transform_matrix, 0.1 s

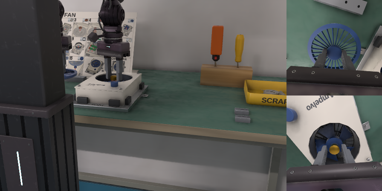R 324 -42 66, 0 0 -100, 37 93 0, 37. L 324 177 77, 0 0 -100, 18 -98 0, 37. Base. Camera -676 -403 337, 92 24 -31, 25 -97 0
right matrix: -0.930 0.368 0.000 0.324 0.368 0.930 0.000 -0.042 0.000 0.000 -1.000 0.066; gripper: 0.037
left matrix: 0.984 0.180 0.001 0.324 0.180 -0.984 -0.001 0.177 0.000 0.001 -1.000 0.077; gripper: 0.037
base: 0.000 0.000 0.000

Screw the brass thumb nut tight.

right matrix: -0.929 0.369 0.000 0.324 0.369 0.929 0.000 -0.042 0.000 0.000 -1.000 0.066; gripper: 0.003
left matrix: 0.984 0.180 0.001 0.324 0.180 -0.984 -0.001 0.177 0.001 0.001 -1.000 0.078; gripper: 0.027
